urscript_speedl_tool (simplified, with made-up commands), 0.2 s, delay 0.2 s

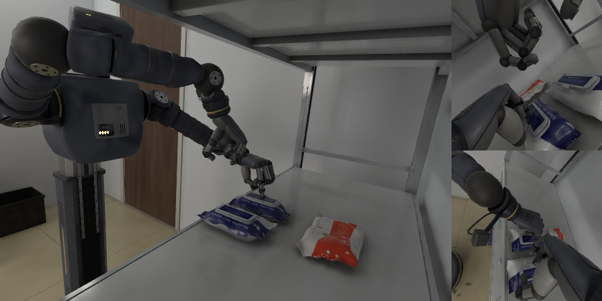R 3 186 638, -23 97 -8, 91 24 33, 28, tips 16 17 107, 16 77 107, 6 44 74, -10 40 67, -21 39 60. L 125 273 667, 32 85 -41, -53 52 67, 0, tips 21 -44 80, 17 -49 125, 6 -44 74, -10 -40 66, -22 -39 60. Camera 328, 2 22 97, 100 -7 0

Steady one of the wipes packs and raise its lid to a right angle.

right: speedl(in_tool([-0.025, 0.130, 0.024, 0.00, 0.00, 0.00]), a=5)
right: rq_move(182)
right: set_thumb([0.000, 0.000, 0.000])
right: set_index([0.000, 0.000, 0.000])
right: set_middle([0.000, 0.000, 0.000])
right: set_ring([0.000, 0.000, 0.000])
right: set_little([0.000, 0.000, 0.000])
left: speedl(in_tool([-0.033, 0.020, -0.089, 0.00, 0.00, 0.00]), a=5)
left: rq_move(255)
left: set_thumb([0.000, 0.000, 0.000])
left: set_index([-0.002, -0.021, 0.006])
left: set_middle([0.000, 0.000, 0.000])
left: set_ring([0.000, 0.000, 0.000])
left: set_little([0.000, 0.000, 0.000])
